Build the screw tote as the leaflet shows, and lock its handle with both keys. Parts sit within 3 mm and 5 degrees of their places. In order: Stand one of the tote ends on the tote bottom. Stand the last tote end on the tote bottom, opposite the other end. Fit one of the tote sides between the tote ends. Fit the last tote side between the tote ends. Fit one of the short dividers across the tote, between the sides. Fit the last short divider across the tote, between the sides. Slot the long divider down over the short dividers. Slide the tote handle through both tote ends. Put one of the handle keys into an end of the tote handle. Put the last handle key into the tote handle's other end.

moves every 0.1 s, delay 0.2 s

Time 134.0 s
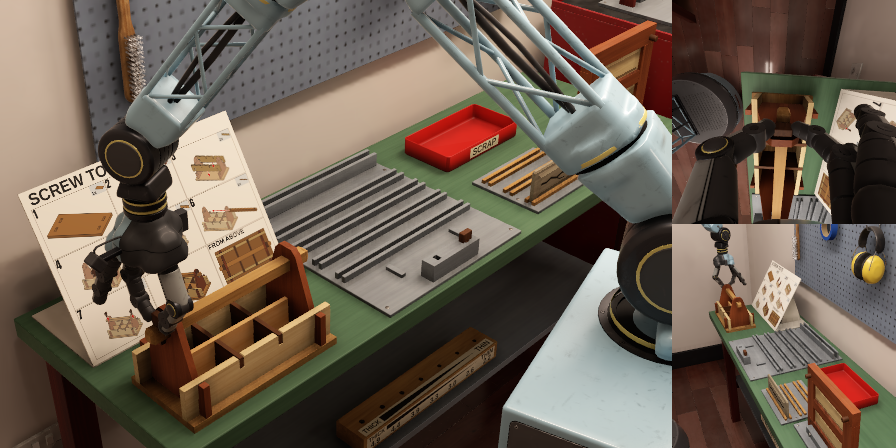C533 R434725536498600500428499570020t500476675i530600675m500519677r470600675e512573511

R501500500t500501500m500498500
Rt500499500m500501500
hold
R500500500t500499499m500500499
Rt500499500
R500498500t500496500m500503500
R500495500t500493500i500512492m500508500r500512493
R500488500t500492501i500518488r500518488
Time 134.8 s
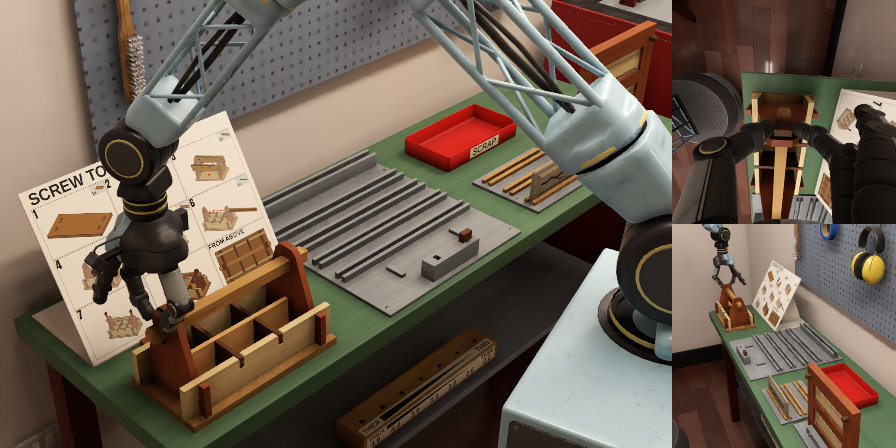C533 R434725536498600500428499570024t500474675i530600675m500522677r470600675e512572511

R501480501t500496501i500519487m500505501r500518487
R507470505500498499500t500499501i500514489r500514489
R515465511500495499500i500509493r500509493
R527475522500491500500r500506495
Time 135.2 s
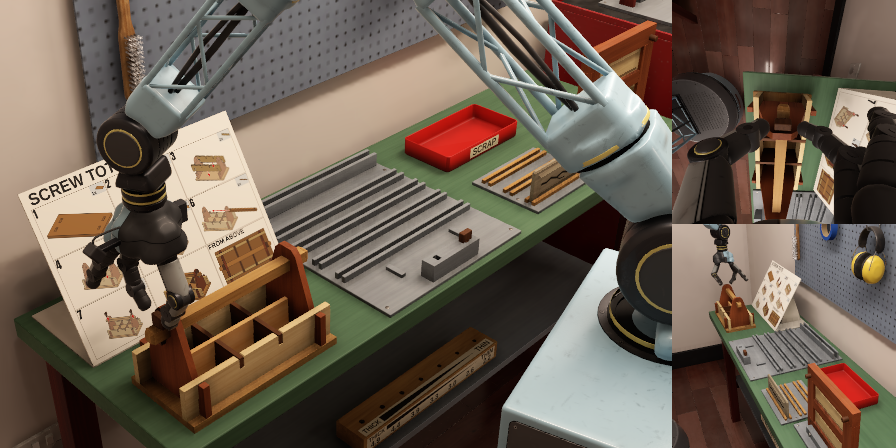C533 R435718536498600500428499569039t500467676i530617663m500529678r470617663e517568510

R537491530500487500500i500503497
R542501534500485500500
R544503534500484499500i500501499r500503497
R544503533500484499500i500505496
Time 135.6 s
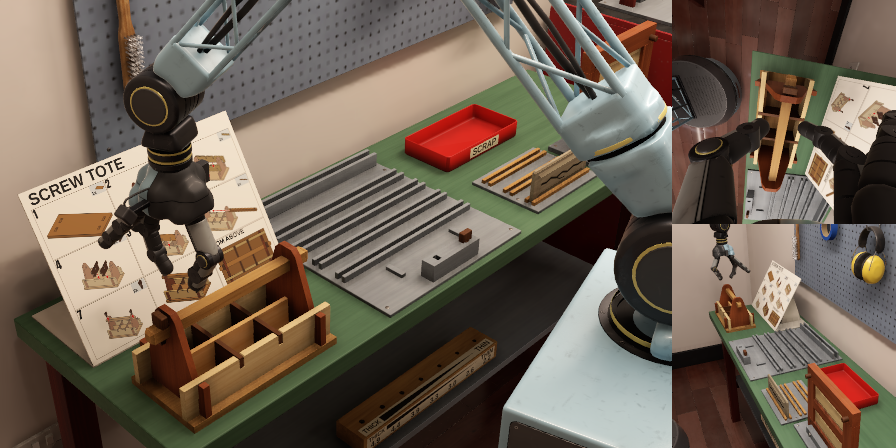C533 R448710547498600500418498557038t500468676i530623659m500530678r470622659e528561516

R543504534500485499500i500505496
R542503534500485500500i500502498e527495525
R543502534500485500500
R544503534500485499500i500501499
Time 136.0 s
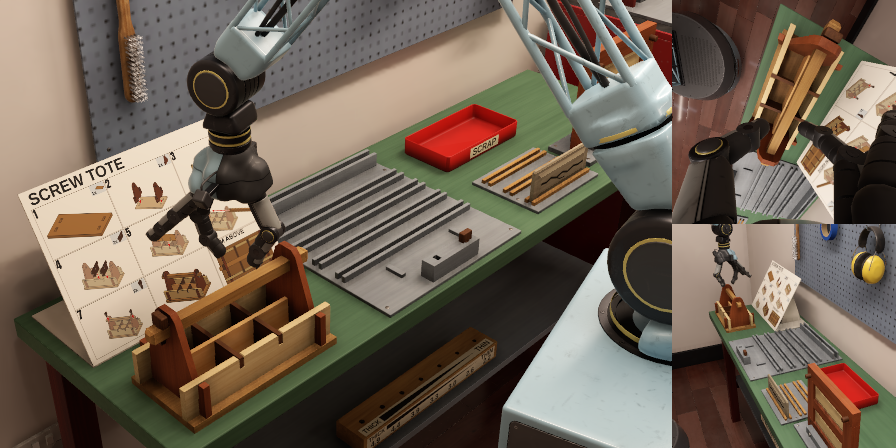C533 R466711562498600500407499536038t500468676i530625657m500530678r470622659e540558526

R543504533500485499500
R542503534500485500500
R543502534500485500500
R543502535500485499500
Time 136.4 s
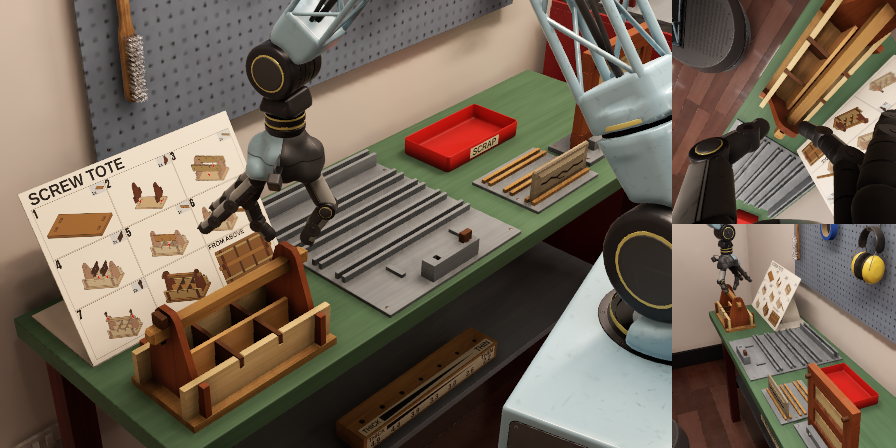C533 R485713577499600500401499513038t500468676i530623658m500530678r470622659e551556536

R543503534500484499500
R543504533500484500500
R543503533500485500500
R543503534500485500500
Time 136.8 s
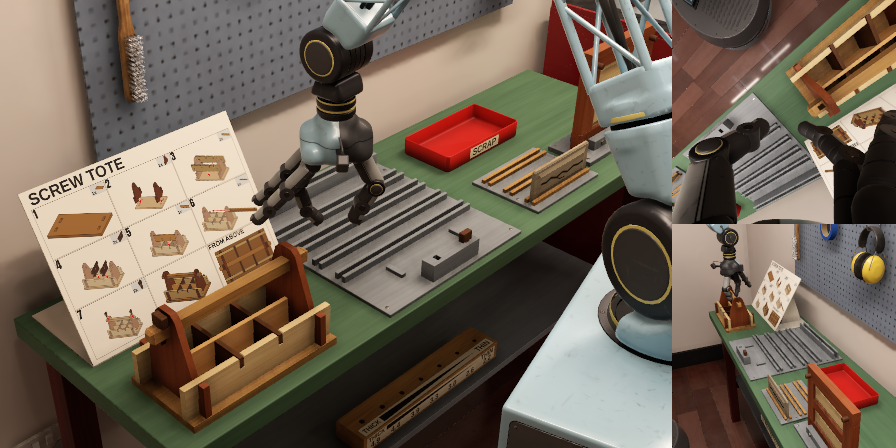C533 R502714590499600500400499492038t500468676i530624658m500530678r470622659e560557542

R543503534501485499500
R543503534501485499500
R542503534500485500500
R543503534500485500500
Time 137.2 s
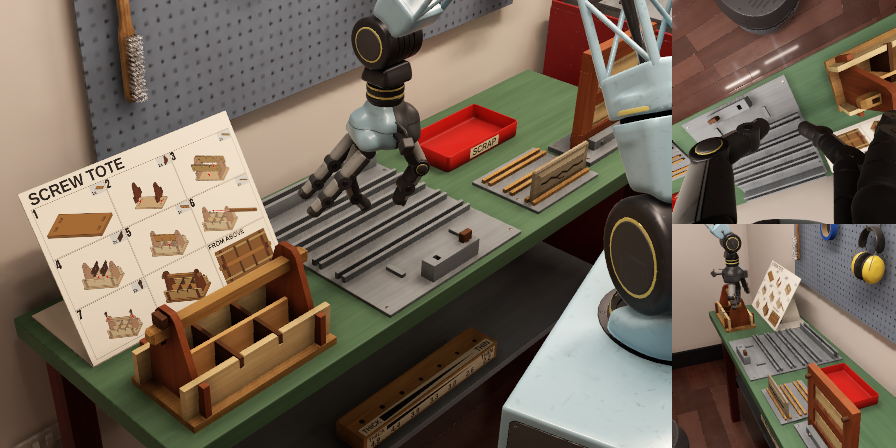C533 R523715607499600500406499466038t500468676i530624658m500530678r470622659e576559552

R543504533500485500500
R542504533501485500500
R541506533501485500500
R537514529500487499500
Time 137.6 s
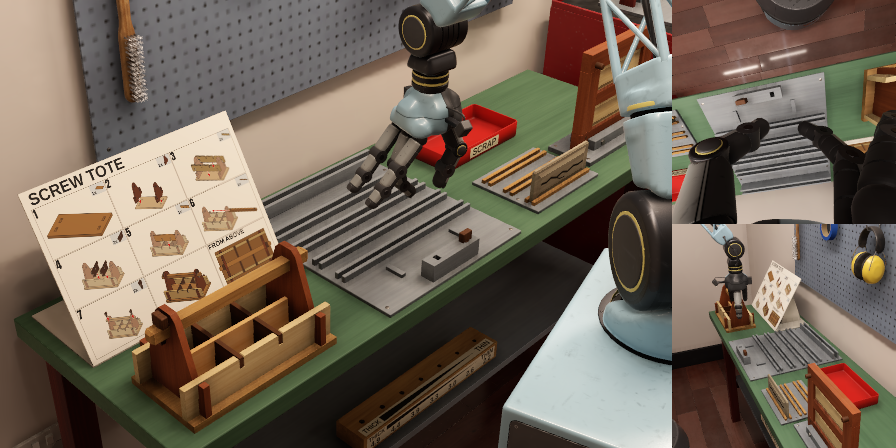C533 R540717620499600499415499447038t500468676i530624658m500530678r470622659e586561558

R530523524500490499500
R519531516501493500500
R510536508501496500500
R504537503
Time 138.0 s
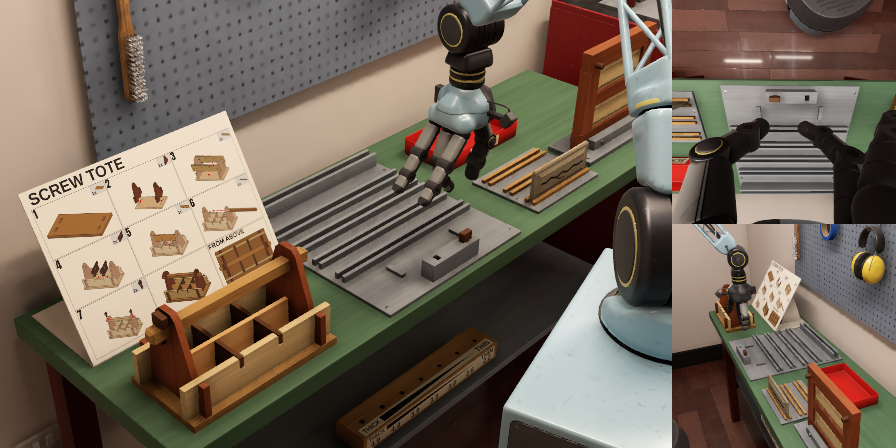C533 R556723633500600499427499431038t500468676i530624658m500529678r470622659e596568567

R501534500
R500524499
R500514499
R500508500
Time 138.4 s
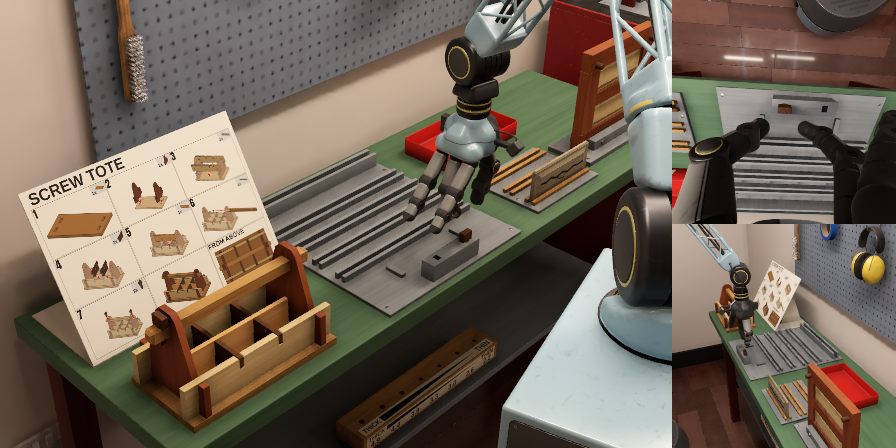C533 R559738636500600499430499429038t500468676i530624658m500529678r470622659e596578575

R500504500
hold
hold
hold
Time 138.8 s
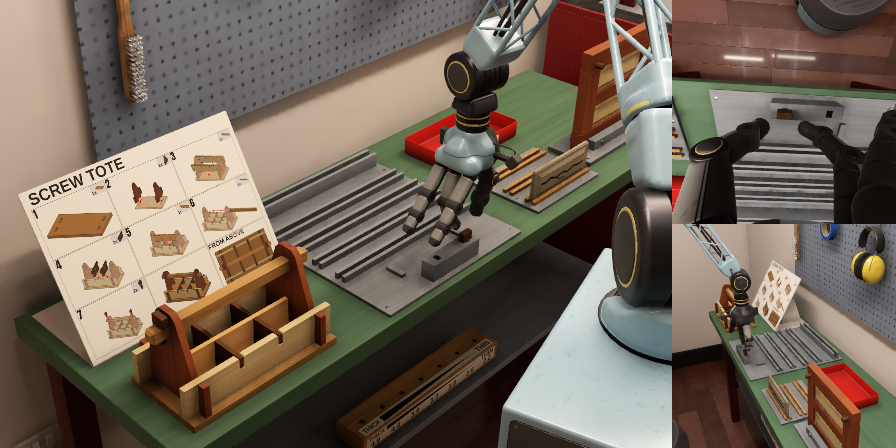C533 R559743636500600500430500429038t500468676i530624658m500529678r470622659e595580577

hold
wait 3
R499505499
R499510499
R499515499
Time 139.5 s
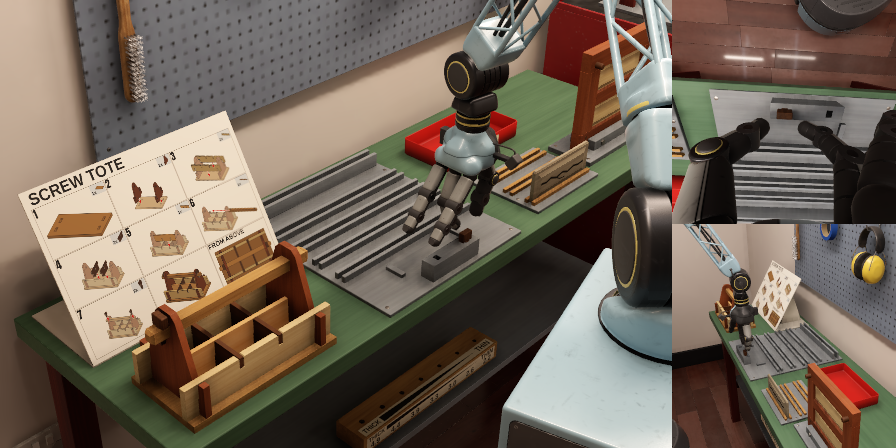C533 R559744635500600500430500429038t500468676i530624658m500529678r470622659e594581578

R500516499
R500513499
R500508500t500502500i500501499m500498500r500502498
R500505500t500505500m500494500
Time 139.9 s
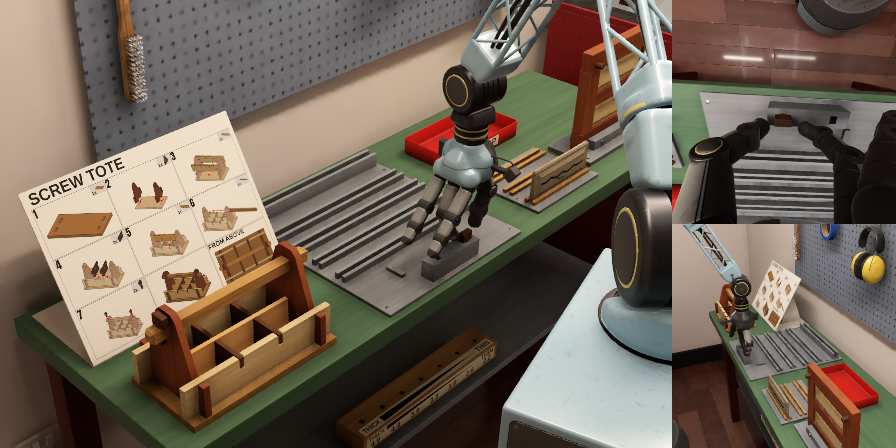C533 R558749635500600500430500429038t500468676i530624658m500529678r470622659e593584580

hold
Rt500505500m500494500
Rt500505500m500494500
R500500500t500505500m500494500
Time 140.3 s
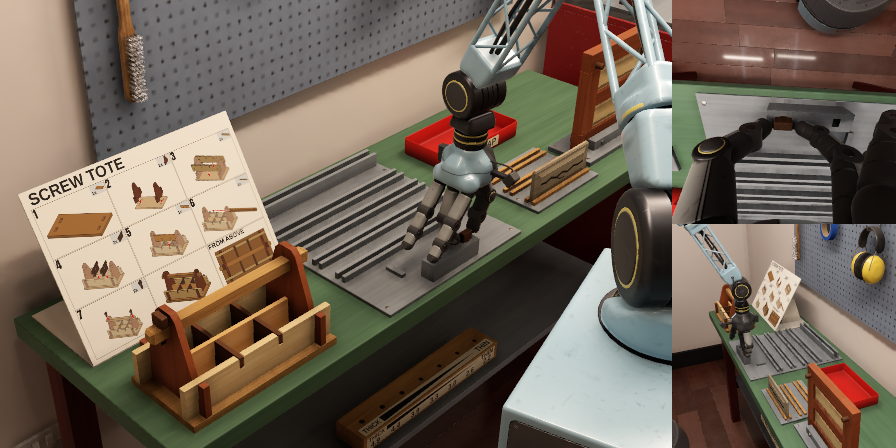C533 R558751635500600500430500429029t500472676i530623659m500525678r470621660e593585581

Rt500505500m500494500
Rt500505499i500501499m500492497
Rt500514495i500498501m500477490r500499500
Rt500522490i500495504m500465481r500496503
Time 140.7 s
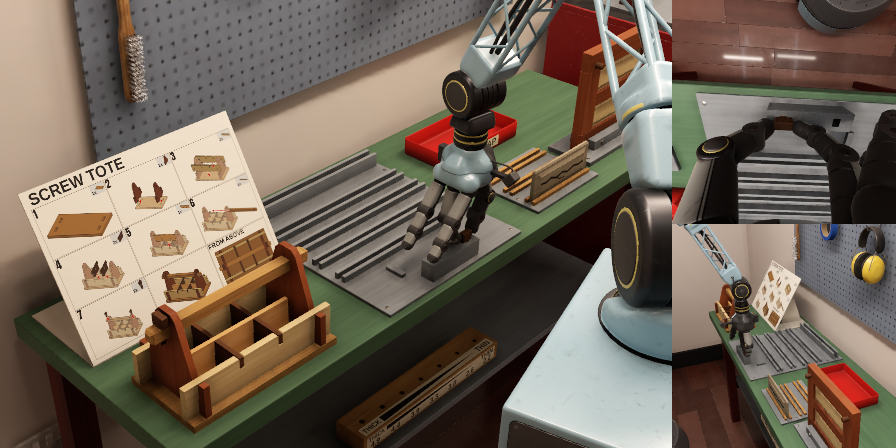C533 R558751635500600500430500429022t500475676i530623659m500521679r470621660e593585581

Rt500525489i500492506m500463480r500493505
Rt500525489i500494505m500462480r500494504
Ri500496503r500496503
R500498500i500498501
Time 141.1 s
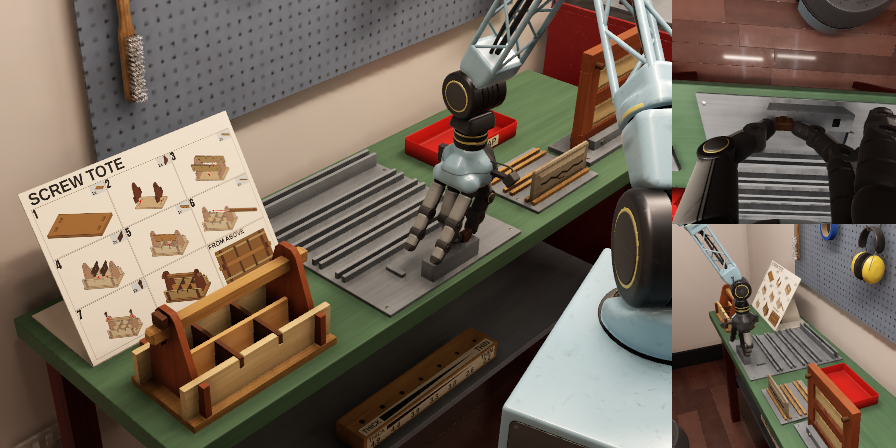C533 R558751635500600500430500429019t500477675i530612667m500519678r470611668e593585581

R500490500i500498501r500501499
R500480500
R500467499i500495503
R498459498500501500500
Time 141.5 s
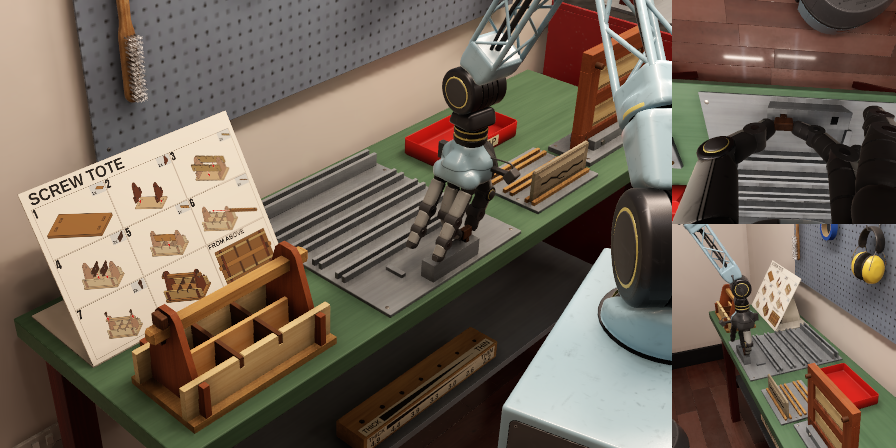C533 R558748635500600500430500429019t500477675i530608670m500519678r470607671e593584580

R489461492499507500500
R479468486499513500500i500496502
R473478483500516500500
R471486481500517500500
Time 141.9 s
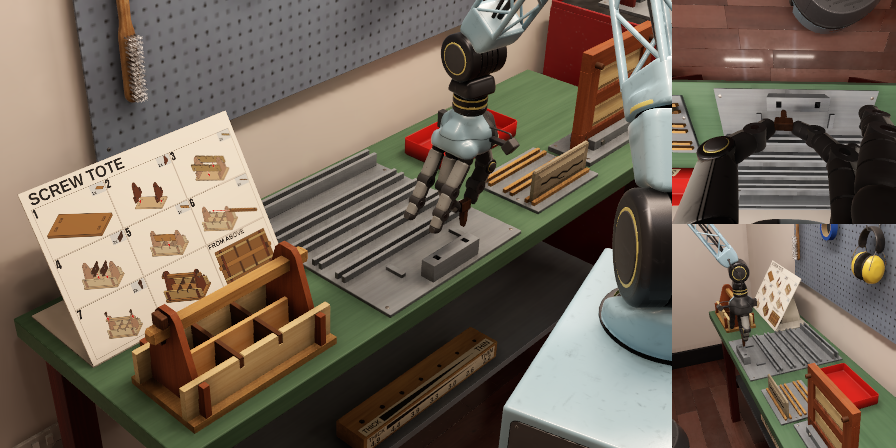C533 R554731632499600500423499436019t500477675i530604673m500519678r470603673e593572570

R471490481499518500500i500497501r500505497
R470490481499518500500
R470490480500517500500i500497501
R470490480500517500500i500496502
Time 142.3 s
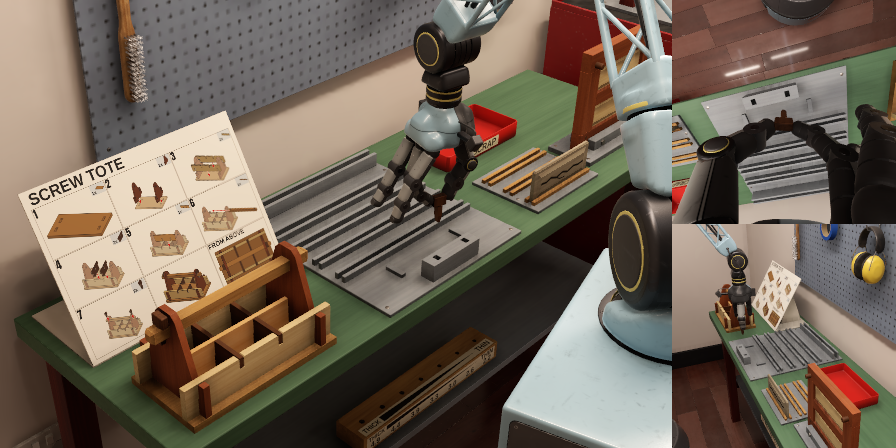C533 R541725624499600500409499459019t500477675i530599674m500519678r470605672e582566563

R471490481500518500500
R471490481499518501500
R471489480500518501500
R471490480500518500500
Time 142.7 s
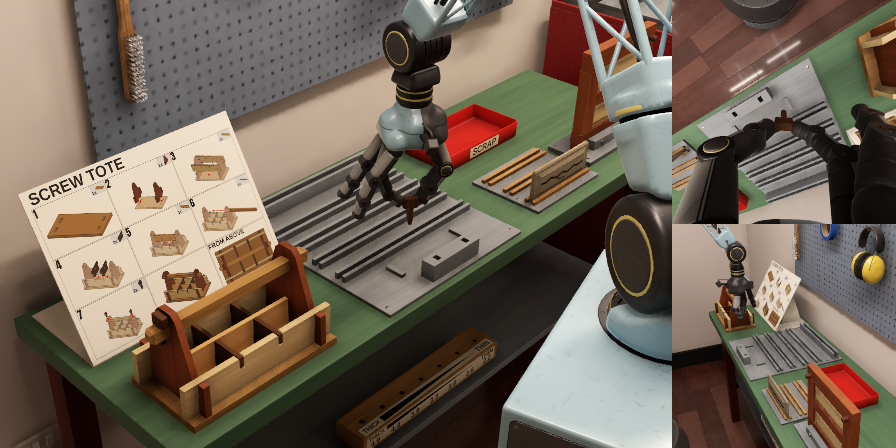C533 R529722616499600500402499482019t500477675i530596676m500519678r470608671e574563557

R470490481500517500500
R470490481500517500500
R471490481500518500500
R470489480500518501500
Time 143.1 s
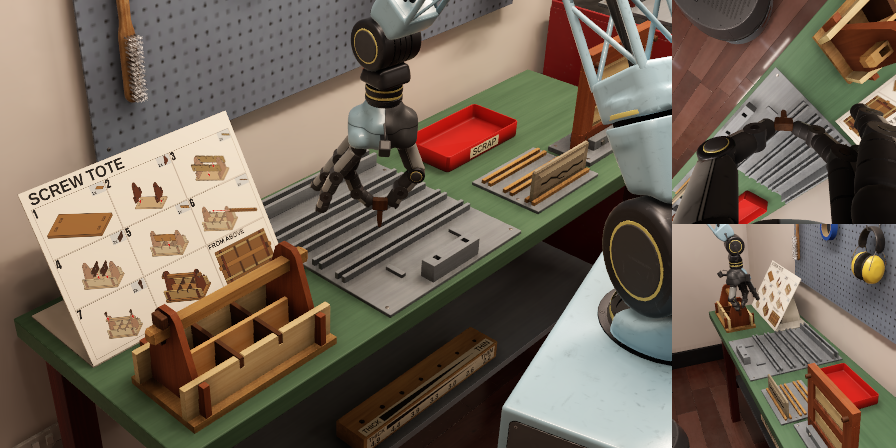C533 R516717607499600501400498509019t500477675i530595676m500519678r470608670e565560550

R470489481500518501500
R471490481499517500500
R471490481499517500500
R471490480500518500500
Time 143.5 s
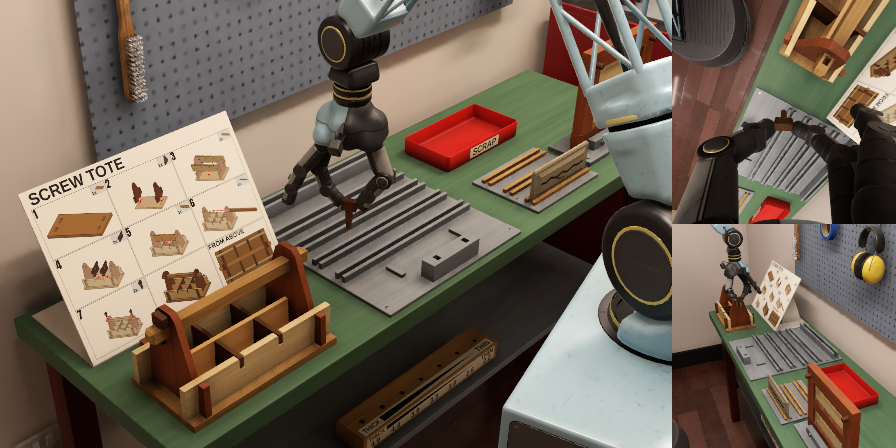C533 R502712598498600501408498540019t500477675i530595676m500519678r470608670e555557539

R471490480500518501500
R471491481500517501500
R476499485500514500500
R482507488500510500500
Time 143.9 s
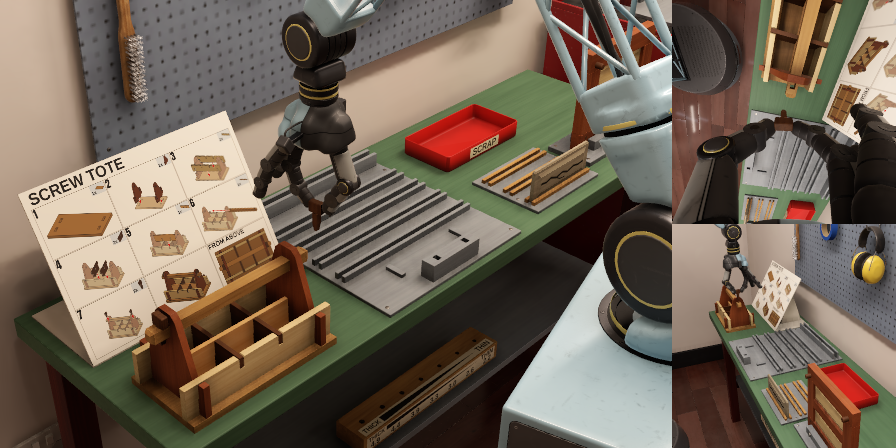C533 R489708589498600501422498563019t500477675i530595676m500519678r470608670e548556531

R490510494500506500500
R498509499
R501507500
hold
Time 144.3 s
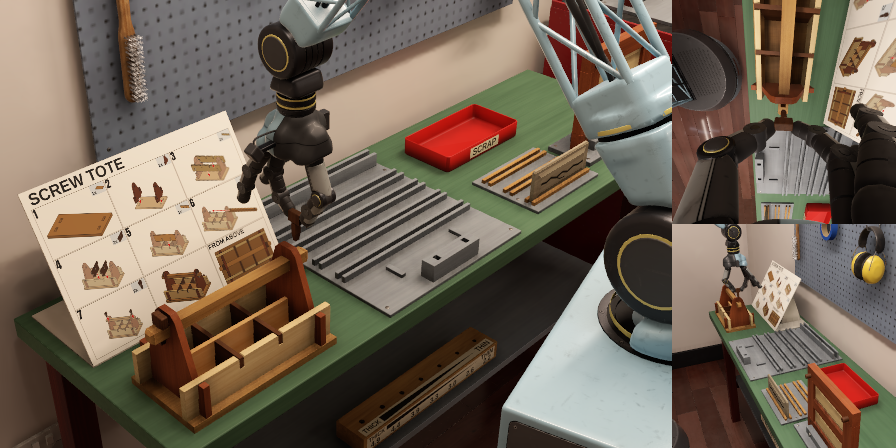C533 R484711586498600501429498571019t500477675i530595676m500519678r470608670e544557530

R500501500
hold
R500500500
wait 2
R500501499
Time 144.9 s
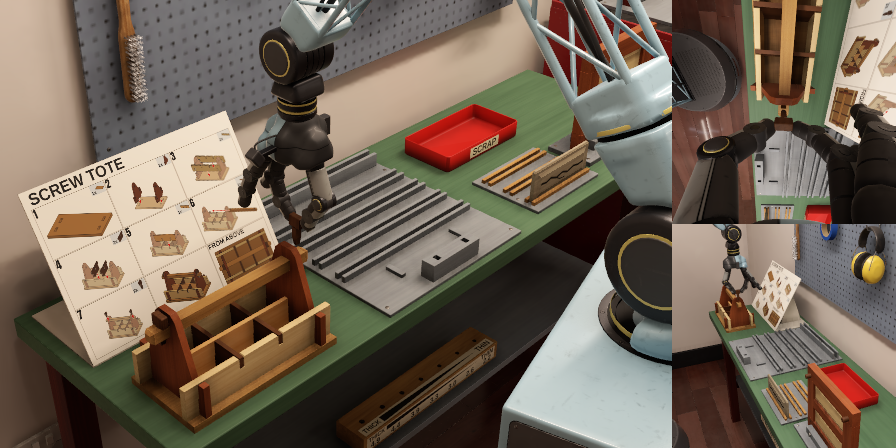C533 R484712586498600501429498571019t500477675i530595676m500519678r470608670e543558531

R499503499
R497504498
R497505498
R498505499
R499505500
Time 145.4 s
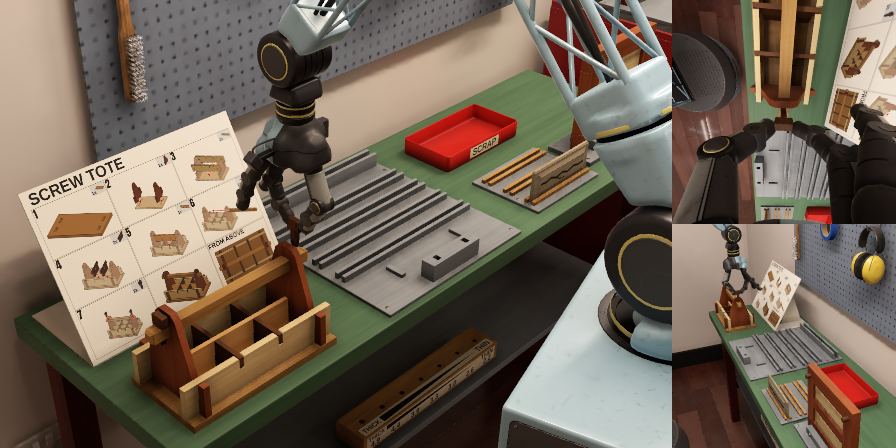C533 R483714585498600501429498571019t500477675i530595676m500519678r470608670e542559531

R500505500
R500506499
R500506499
R500506500
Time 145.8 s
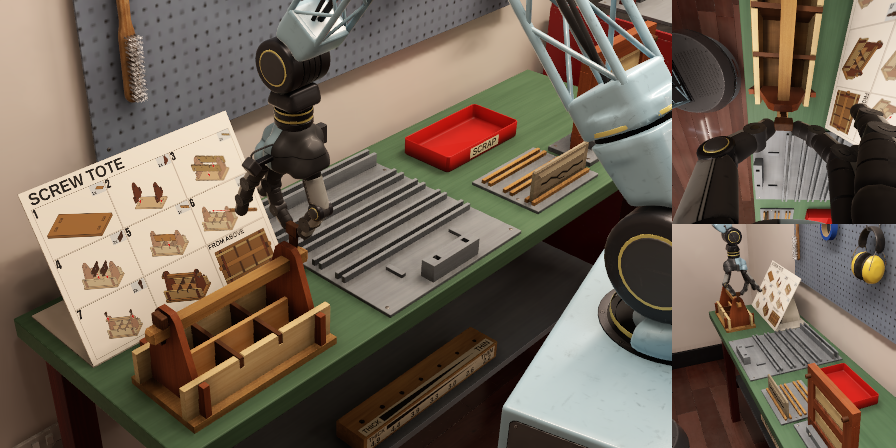C533 R483716585498600501429498571019t500477675i530595676m500519678r470608670e541560532

R500505500
R500505500
R500505500
R500505500
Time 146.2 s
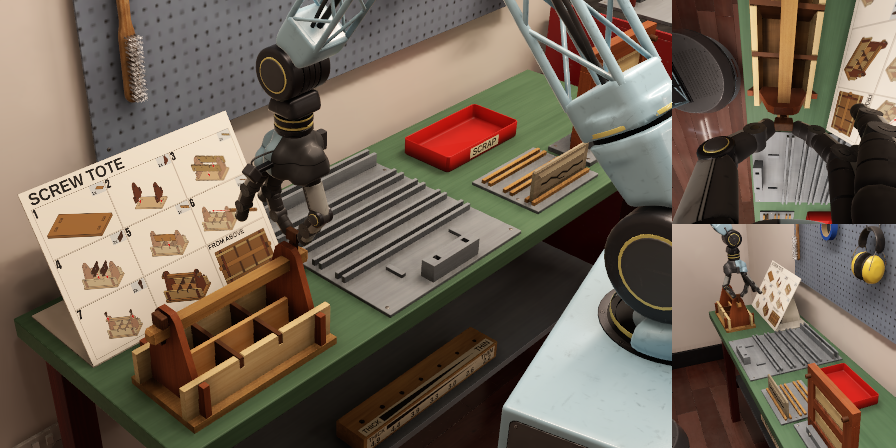C533 R483719585498600501429498571019t500477675i530595676m500519678r470608670e539561533

R500506500
R500506500
R500506500
R500505500
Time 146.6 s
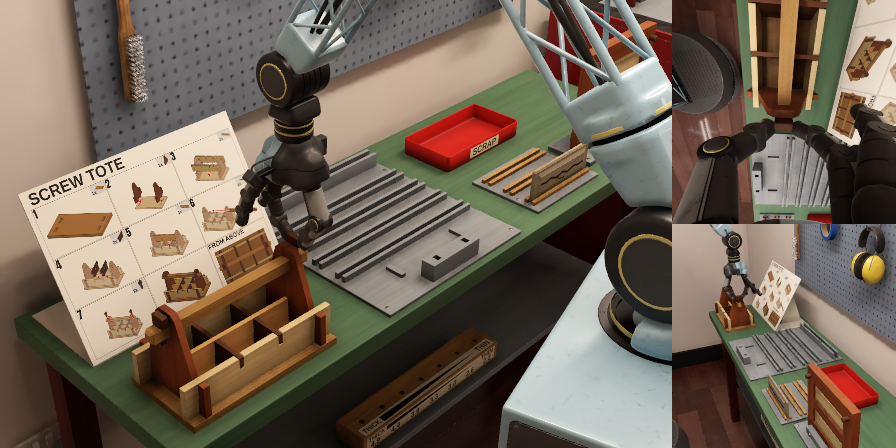C533 R483721585498600501429498571019t500477675i530595676m500519678r470608670e538562534

R500505500
R500505500
R500506500
R500505500
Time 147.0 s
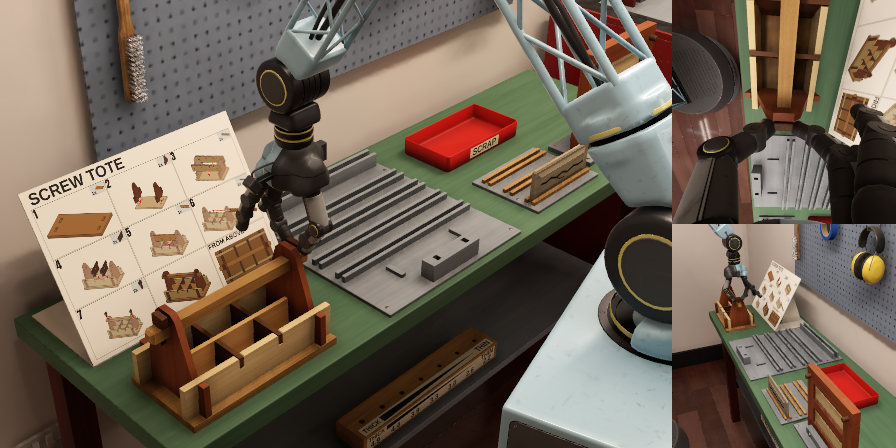C533 R483724585498600501429498571019t500477675i530595676m500519678r470608670e537564535

hold
R500500500
hold
hold
hold
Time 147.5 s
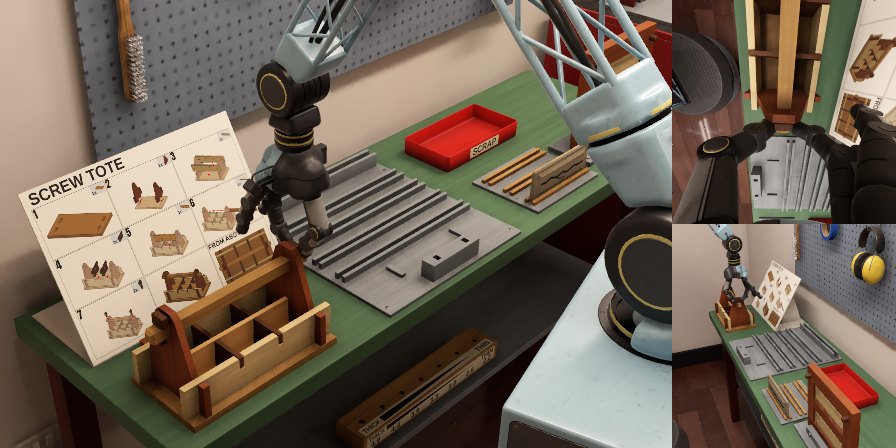C533 R483725585498600501429498571019t500477675i530595676m500519678r470608670e537564535

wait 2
R500500500500500499500t500516494m500474489
R500499500t500504499m500493498
Rt500499500m500500501
Rm500501500
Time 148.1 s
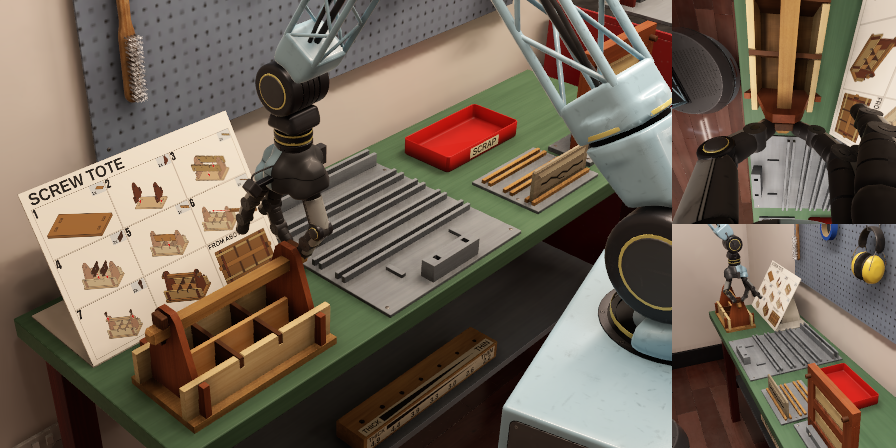C533 R483725585499600501429498570020t500477675i530595676m500520678r470608670e536564535

Rt500499499
R500499500t500499500m500500499
R500498500t500497500m500503499
R500495500t500492500i500512494m500508499r500507495
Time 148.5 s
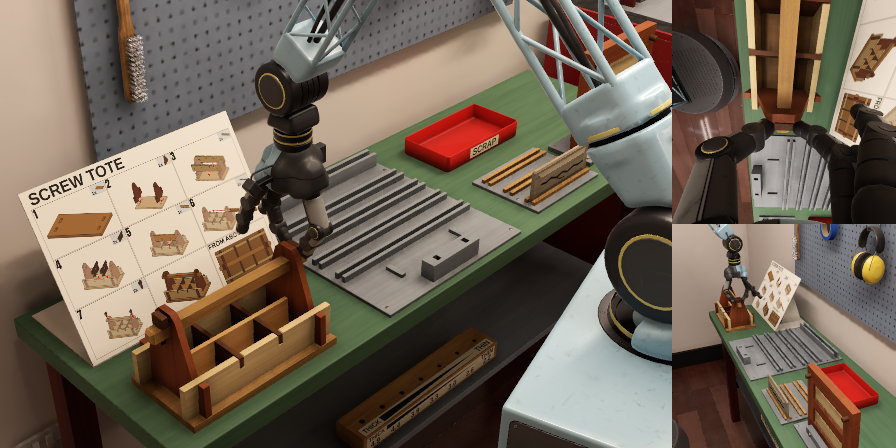C533 R483724585499600501429498570024t500475675i530595676m500522679r470608670e536564535

R500489500t500492500i500517491m500508499
R501480500t500498500i500521487m500502500r500513490
R504468499500500501500t500498500i500517488m500502500
R511460496t500495500m500504500r500509492
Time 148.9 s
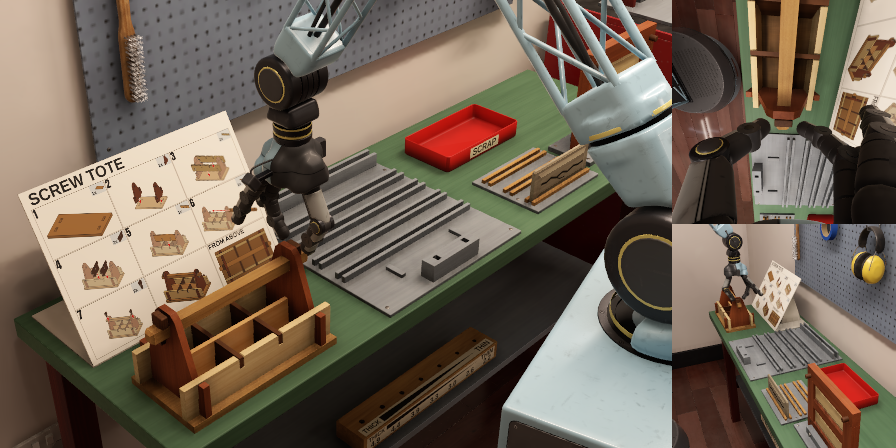C533 R483719585499600501429498570038t500468676i530612668m500529677r470615666e539562533

R523461492t500491500i500508493m500508500
R534468488t500489500m500511500r500504496
R536476488t500492500i500503497r500505496
R533483489t500496500
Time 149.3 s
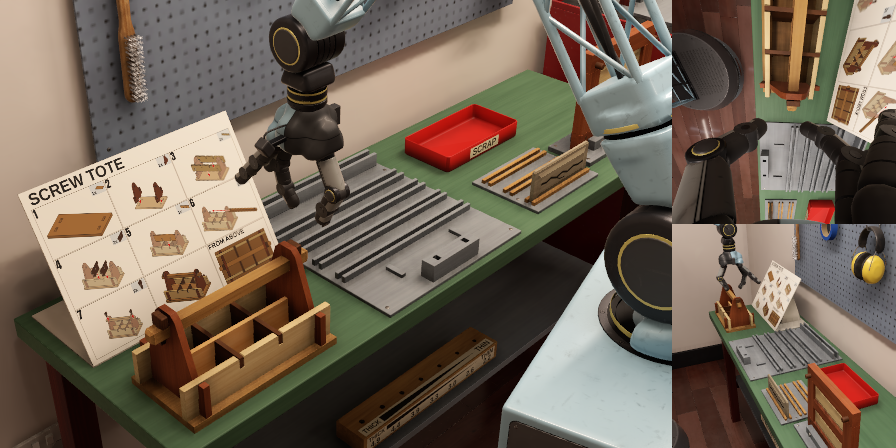C533 R490705582498600502429497570047t500463676i530622659m500534678r470620661e548554527

R525489492
R516493495
R508496498
hold
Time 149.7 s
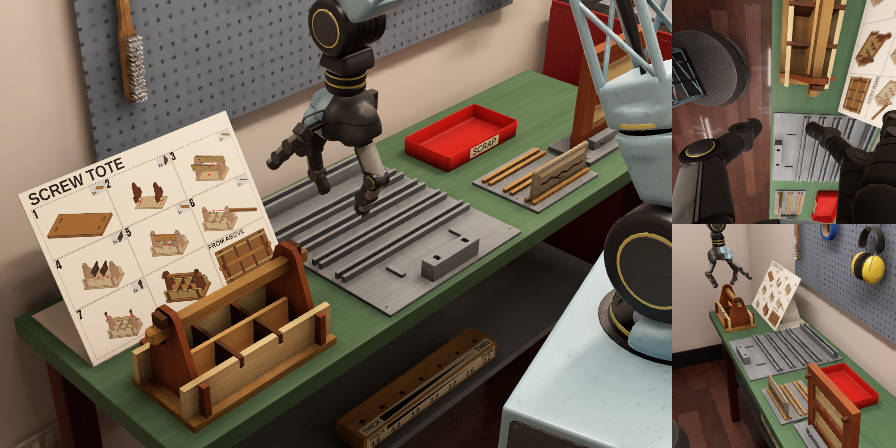C533 R503697578498600502429497570059t500458676i530624657m500540678r470625657e560545518

hold
hold
hold
hold
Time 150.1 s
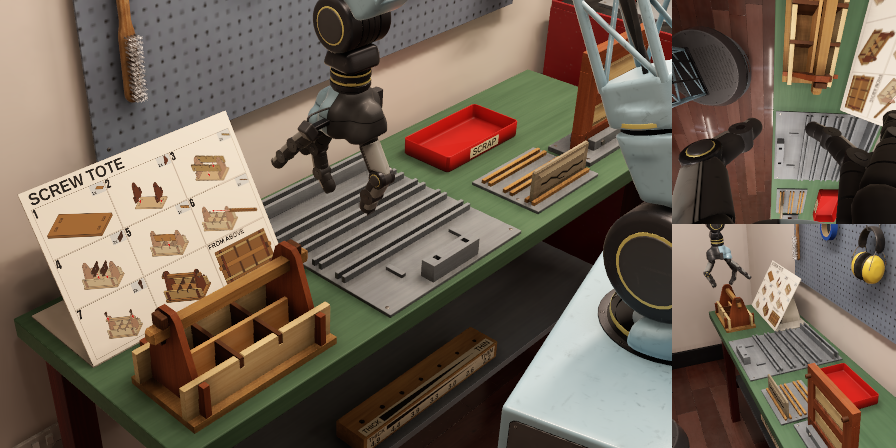C533 R504697578498600501429498570059t500458676i530624657m500540678r470625657e561545518

hold
hold
hold
hold
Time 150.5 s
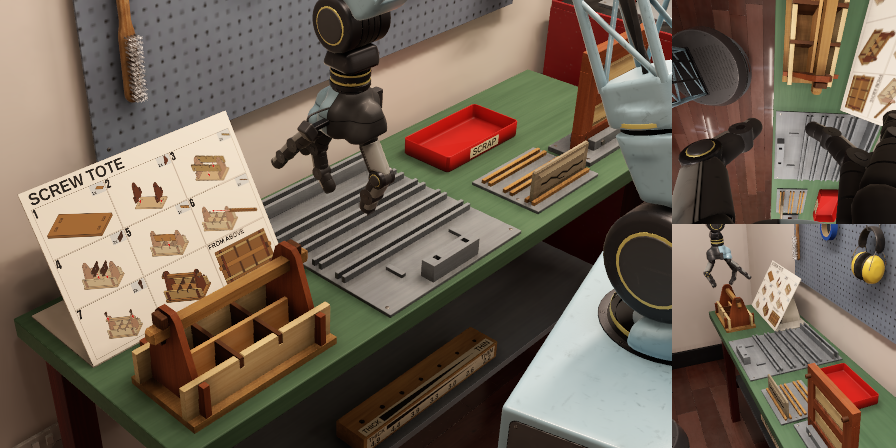C533 R504697578498600501429498570059t500458676i530624657m500540678r470625657e561545518

hold
hold
hold
hold
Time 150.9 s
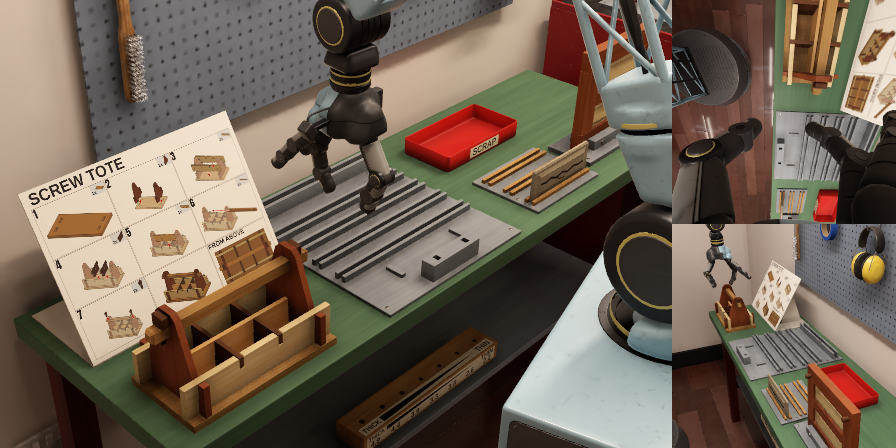C533 R504697578498600501429498570059t500458676i530624657m500540678r470625657e561545518

done
